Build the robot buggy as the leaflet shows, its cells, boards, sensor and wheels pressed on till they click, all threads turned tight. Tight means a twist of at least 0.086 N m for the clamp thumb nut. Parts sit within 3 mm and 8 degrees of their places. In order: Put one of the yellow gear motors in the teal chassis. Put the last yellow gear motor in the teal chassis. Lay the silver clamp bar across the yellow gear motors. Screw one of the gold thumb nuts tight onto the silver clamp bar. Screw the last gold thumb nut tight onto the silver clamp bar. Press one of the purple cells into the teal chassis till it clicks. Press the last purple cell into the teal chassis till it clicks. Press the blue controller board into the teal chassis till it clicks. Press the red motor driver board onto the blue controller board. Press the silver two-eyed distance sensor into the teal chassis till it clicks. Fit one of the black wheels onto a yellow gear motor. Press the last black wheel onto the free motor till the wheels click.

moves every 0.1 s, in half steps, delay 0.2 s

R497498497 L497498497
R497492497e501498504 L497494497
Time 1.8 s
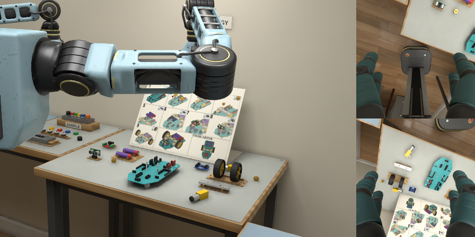C515 R515554528500600500401500511111t519434631i519566631m481566631r481434631e520531459 L402560570500600500599500489111t519566631i519434631m481434631r481566631e333516539

R497480497e501484504 L499480497e502482501
R497462497e499464502 L498462499e504464501
R497446497e501450504 L499446497e504448501
R499436497e500446506 L497438497e503440499
R499438497e500446506 L497438497e503442499
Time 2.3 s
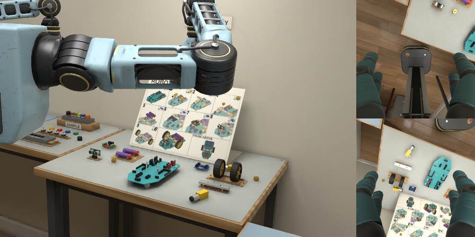C515 R515550528500600500401500511111t519434631i519566631m481566631r481434631e520529459 L402556570500600500599500489111t519566631i519434631m481434631r481566631e333514539

R499450497e499450502 L496450499e502450501
R497468497e500466500 L496468499
hold
hold
hold
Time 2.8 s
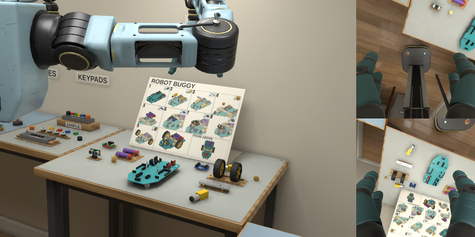C515 R515540528500600500401500511111t519434631i519566631m481566631r481434631e520517459 L402546570499600500599500489111t519566631i519434631m481434631r481566631e333503539

L499498497
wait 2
B501500499
B507498494
B517496485
B527493476
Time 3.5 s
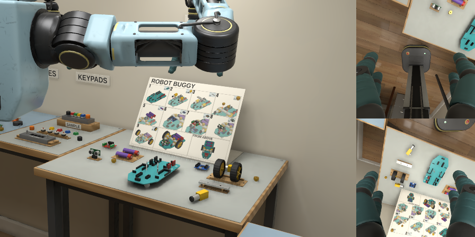C515 R515540528500600500401500512111t519434631i519566631m481566631r481434631e520517459 L402546570500600500599500488111t519566631i519434631m481434631r481566631e333502539

B535491469
B542489464
B547487459
R499498497 B549486456
B550486455
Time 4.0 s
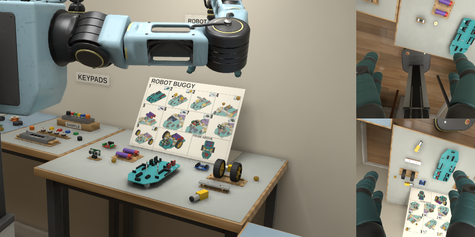C515 R530540532500600500402500522111t519434631i519566631m481566631r481434631e527517462 L423546585500600500598500478111t519566631i519434631m481434631r481566631e348502558

B550486456
B547487458
B542489462
B536491468
B528493475
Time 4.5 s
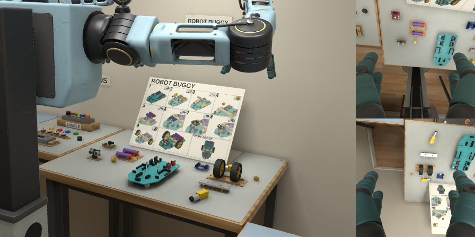C515 R554540533500600500407500538111t519434631i519566631m481566631r481434631e539517464 L457546603499600500592501462111t519566631i519434631m481434631r481566631e378502589

B519495483
B509497492
hold
hold
hold
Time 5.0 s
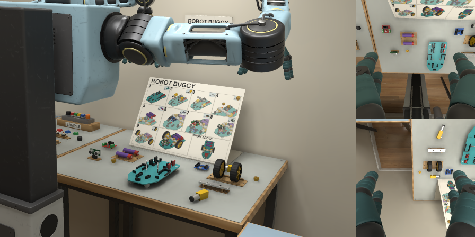C515 R564540532500600500410500544111t519434631i519566631m481566631r481434631e544516464 L471546609499600500590501456111t519566631i519434631m481434631r481566631e395502603

hold
hold
hold
hold
hold
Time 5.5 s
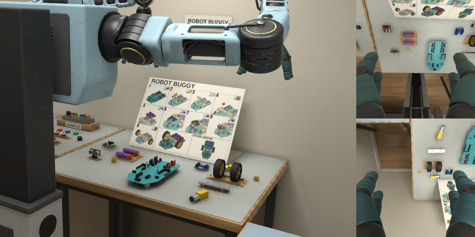C515 R563540532500600500410500544111t519434631i519566631m481566631r481434631e545517465 L471546609499600500590501456111t519566631i519434631m481434631r481566631e395502602

hold
hold
hold
R486524498500484500500t500502500i500498500m500498500r500502500 L479516502498488499500
R470552495500462500500t500512500i500488500m500488500r500512500 L456534501497474501500
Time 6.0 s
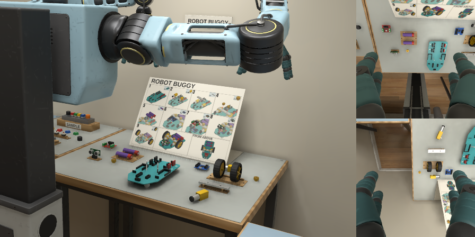C515 R563540532500600500410500544111t519434631i519566631m481566631r481434631e545517465 L471546609500600500590500456111t519566631i519434631m481434631r481566631e395502603

R452584492500434500500 L424556504496450501500
R442602491500412500500t500511500i500489500m500489500r500511500 L402574505491430501500
R438610489500396500500t500511499i500490499m500490499r500510499 L391584506489414501500
R440610490502390501500t500511500i500489500m500489500r500511500 L391586506487406500500
R447604490502388501500t500511500i500489500m500489500r500511500 L396584506487402500500
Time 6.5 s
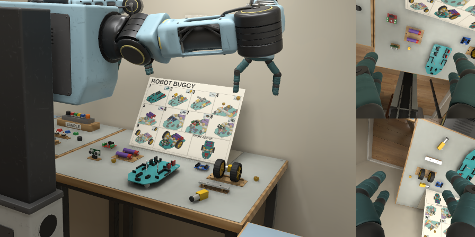C515 R558551531500600499401500515092t519446631i519555632m481555632r481445632e541509458 L461553609500600498598500478111t519566631i519434631m481434631r481566631e385506606

R449600490501388503500t500512500i500488500m500488500r500512500 L398580504488400498500
R450596491500388500500t500512500i500489500m500489500r500511500 L400578505487398496500
R450592491500388500500t500512500i500489500m500489500r500511500 L398578504487398494500
R450592491502388501500t500510500i500488500m500488500r500512500 L398578504490398493500
R450592491502388501500t500505500i500490500m500490500r500510500 L398580504492398493500e384524454
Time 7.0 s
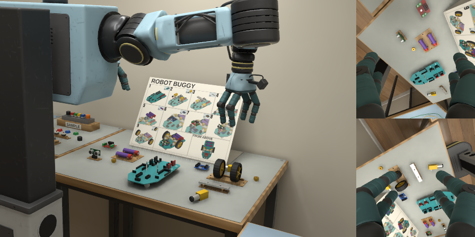C515 R546576529500600499426500433056t519465631i519538631m481538631r481462631e539505455 L438573611507599490585499553111t519566631i519434631m481434631r481566631e361515607

R450594493502388501500t500504500i500495500m500495500r500505500 L396582504492400491500
R448596492500388500500t500504499i500495499m500495499r500505499 L394584503495402490500
R448600492500388500500t500512497i500484496m500484496r500516496 L396584504495412490500
R446604492500390500500t500501500i500498500m500498500r500502500 L405580502497424491500
R446608492502396501500 L424572502498442493500
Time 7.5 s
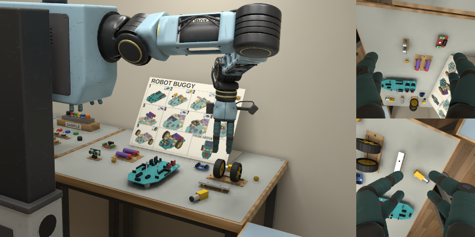C515 R536596528500600500497500400036t519475631i519527631m481527631r481473631e541510457 L417590613520598495529499596111t519566631i519434631m481434631r481566631e336521597

R449608490502404501500t500494501 L444560499499460496500
R457596491502424501500 L466538500501478498500
R466578494502446501500
R478548495501468498500
R489524496
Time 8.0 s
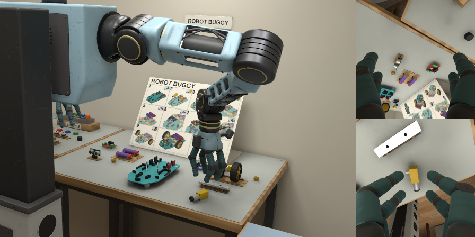C515 R526616527500600500557500418034t519474631i519525631m481525631r481475631e544523462 L405602613525597501495500600111t519566631i519434631m481434631r481566631e324524586

hold
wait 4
R501498498
hold
hold
hold
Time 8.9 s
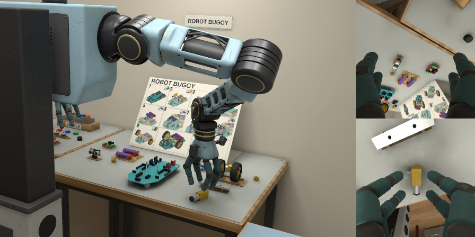C515 R524622526500600500568499427035t519474631i519525631m481525631r481475631e544528464 L404603613525597501494500600111t519566631i519434631m481434631r481566631e324524586

R501510498
R503522499501500503500
R503532499
R501536498
R499530497
R499524497
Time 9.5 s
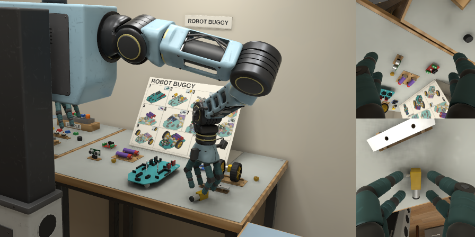C515 R524626526499600500568500427035t519474631i519525631m481525631r481475631e543530464 L404603613525597501494500600111t519566631i519434631m481434631r481566631e324524586

R498514499
hold
hold
hold
Rt500505501i500493500m500493500r500507500
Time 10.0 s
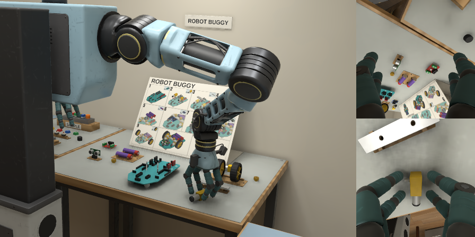C515 R524630526499600500568501427035t519474631i519525631m481525631r481475631e543533465 L404603613525597501494500600111t519566631i519434631m481434631r481566631e324524586

Rt500511501i500487500m500487500r500513500
Rt500511500
Rt500503499i500496499m500496499r500504499
Rt500508497i500488495m500488495r500512495
Rt500514494i500478489m500477489r500523489
Rt500519492i500473486m500472485r500528485
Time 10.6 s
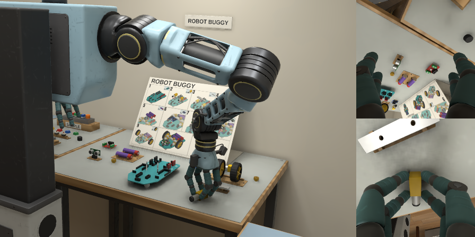C515 R524630526499600500568501427017t519482631i519516631m481516632r481484631e543533465 L404603613525597501494500600111t519566631i519434631m481434631r481566631e324524586

hold
R501496498
R501488498t500516493
R498476499
R498456499
R492438504500496500500
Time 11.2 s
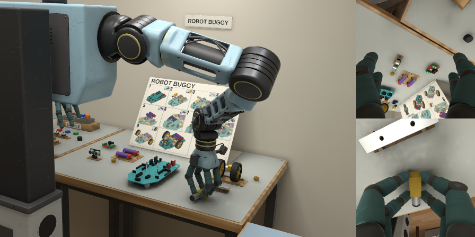C515 R524629526499600500568501427012t519485630i519514630m481514630r481486630e543532465 L404603613525597501494500600111t519566631i519434631m481434631r481566631e324524586

R478418518500492500500
R453410536500488500500
R430424558500484500500
R411448573500482500500e500582561
R399472584500480500500e493608590
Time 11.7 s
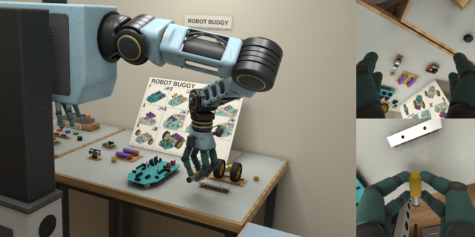C515 R521616529500600500571501429012t519485630i519514630m481514630r481486630e544527464 L404603613525597501494500600111t519566631i519434631m481434631r481566631e324524586

R393486588500478500500
R391494590500478500500
R391496590502478501500
R391500590502478501500
R391504588502480501500
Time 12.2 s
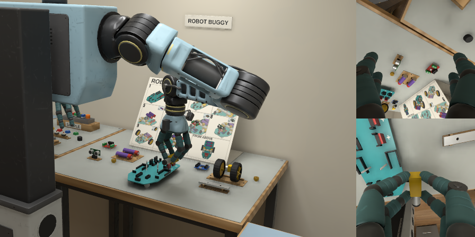C515 R499610548499600500581500441012t519485630i519514630m481514630r481486630e542547481 L404603613525597501494500600111t519566631i519434631m481434631r481566631e324524586

R400516580502482501500
R412530569502484501500
R437544550502488501500
R461550530502492501500
R482538511
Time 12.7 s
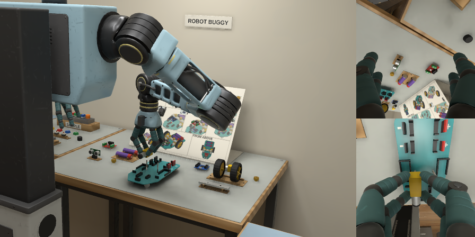C515 R480612564499600500588500452012t519485630i519514630m481514630r481486630e530562506 L404603614525597501494500600111t519566631i519434631m481434631r481566631e323524586

hold
hold
R501502498
hold
hold
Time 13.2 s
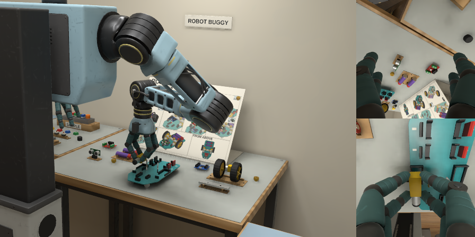C515 R475619568499600500589501455012t519485630i519514630m481514630r481486630e525564510 L404603613525597501494500600111t519566631i519434631m481434631r481566631e323524586

R503508499499502502500
R505516497497504501500
R505520497
R503518497
R501516498
R499514497
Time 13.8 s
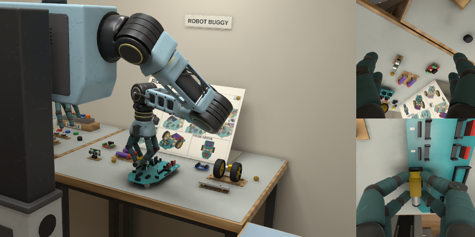C515 R476621568499600499589501454012t519485630i519514630m481514630r481486630e525565509 L404603613525597501494500600111t519566631i519434631m481434631r481566631e323524586

R499512497
R501510498
R501508498
R501506498
hold
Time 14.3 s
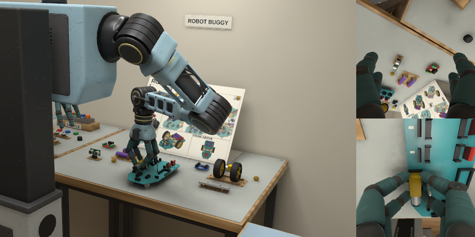C515 R476624568499600499589501454012t519485630i519514630m481514630r481486630e525566509 L404603613525597501494500600111t519566631i519434631m481434631r481566631e323524586

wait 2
Rt500508497i500486494m500485494r500514494
R501498498t500501500i500499500m500501500r500499500
Rt500498500i500502500m500502500r500498500
Rt500496500i500504500m500504500r500496500
Rt500494500i500507500m500506500r500494500
R501498498t500493500i500507500m500506500r500494500
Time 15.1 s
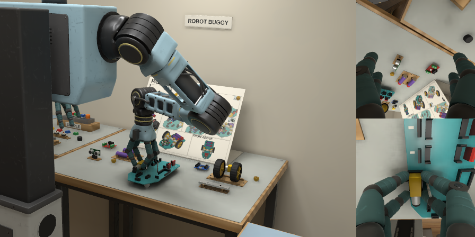C515 R476625568499600499589501454017t519483631i519516631m481517631r481483631e524566509 L404603613525597501494500600111t519566631i519434631m481434631r481566631e323524586

R501490496t500497500
R501482496
R501468498
R503458499500502500500
R520450502497506501500
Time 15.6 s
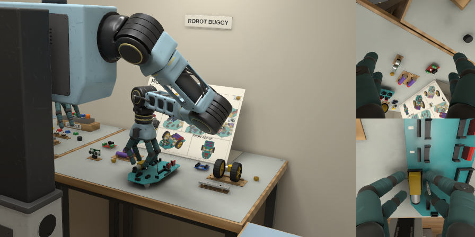C515 R476623568499600499589501454029t519477630i519523631m481523631r481477631e525565509 L404603613525597501494500600111t519566631i519434631m481434631r481566631e323524586

R544450507495514503500
R585460516492532506500
R620472524489550507500
R648486529486566510500
R658494532485576514500
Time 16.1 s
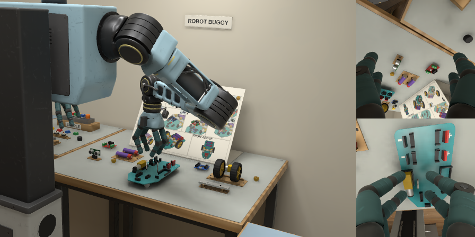C515 R484614570496600496583501444029t519477630i519523631m481523631r481477631e528562509 L404603613525597501494500600111t519566631i519434631m481434631r481566631e323524586

R662498531486582519500e517482484
R660498531488586519500
R661500529490586520500
R658502530492584520500
R651508528496574520500
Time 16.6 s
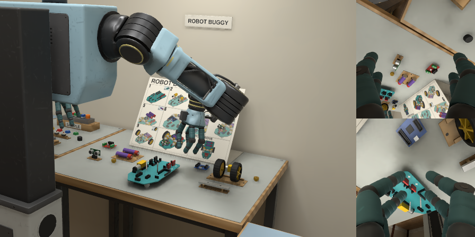C515 R517613577480598492540501408029t519477630i519523631m481523631r481477631e534557505 L404603613525597501494500600111t519566631i519434631m481434631r481566631e323523586

R635516525499564516500
R604532517501546511500
R570540511501532504500
R536534505500518500500
hold
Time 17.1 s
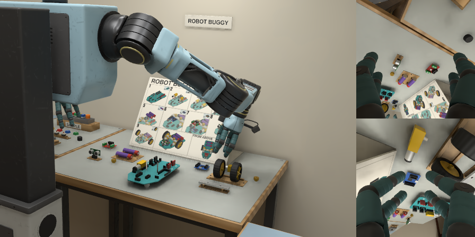C515 R544616582465594502494500400030t519477630i519523631m481523631r481477631e534553510 L404603613525597501494500600111t519566631i519434631m481434631r481566631e323523586

R504506499501502498500
hold
hold
R498500499
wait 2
R497508497
R497518497
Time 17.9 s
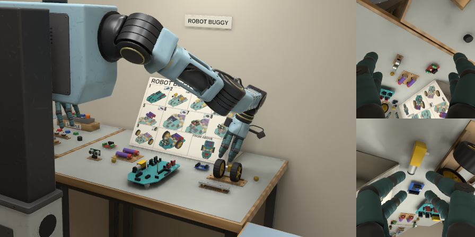C515 R548620583466594504489500401030t519477630i519523631m481523631r481477631e533553513 L404603613525597501494500600111t519566631i519434631m481434631r481566631e323523586

R497524497
R499524497
R501520498
R501514498
R503508497
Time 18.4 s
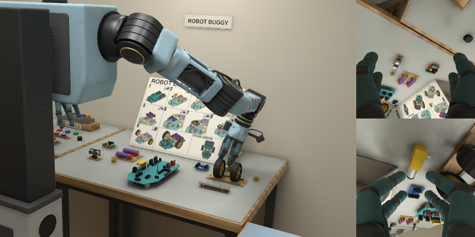C515 R547624583466594504489500401030t519477630i519523631m481523631r481477631e532554514 L404603613525597501494500600111t519566631i519434631m481434631r481566631e323523586

R511504493
R520500489
R529500486
R536498484
R537498482
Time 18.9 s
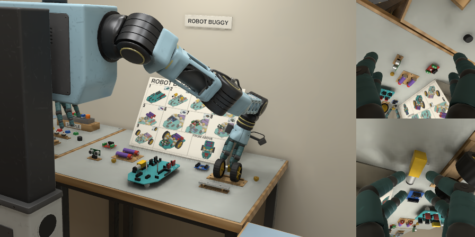C515 R549625582466594504489500401030t519477630i519523631m481523631r481477631e531554516 L404603613525597501494500600111t519566631i519434631m481434631r481566631e323523586

R532498485
R523498488
R513494491
R504486495
R499472496
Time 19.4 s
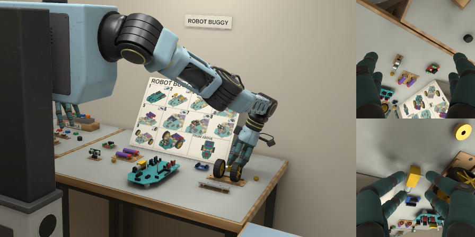C515 R556625580465594504489500401030t519477630i519523631m481523631r481477631e531551518 L404603613525597501494500600111t519566631i519434631m481434631r481566631e323523586

R499460497
R499466497
R499478497
hold
hold
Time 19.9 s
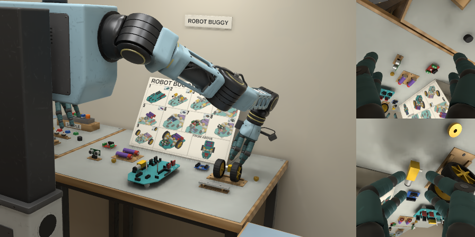C515 R557620579466594504489500401030t519477630i519523631m481523631r481477631e533550515 L404603613525597501494500600111t519566631i519434631m481434631r481566631e323523586

hold
R498500499497506495500
R496504501495512490500
R493506502491518482500
R491508503486524477500
R490512505483528474500
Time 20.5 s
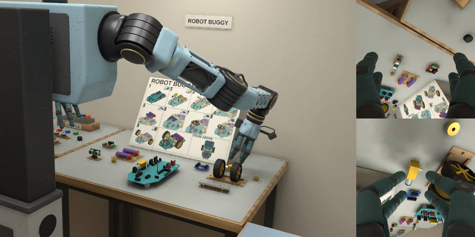C515 R557619580468595503486499401030t519477630i519523631m481523631r481477631e534550514 L404603613525597501494500600111t519566631i519434631m481434631r481566631e323523586

R489514507482528476500
R490516505482528478500
R492520506481524480500
R493528502486518485500
R494536500491512489500
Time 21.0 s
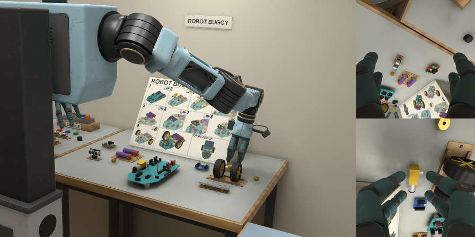C515 R555622581484599497467491406030t519477630i519523631m481523631r481477631e533552514 L404603613525597501494500600111t519566631i519434631m481434631r481566631e323523586

R496534499
R499526497
R499514497
hold
hold
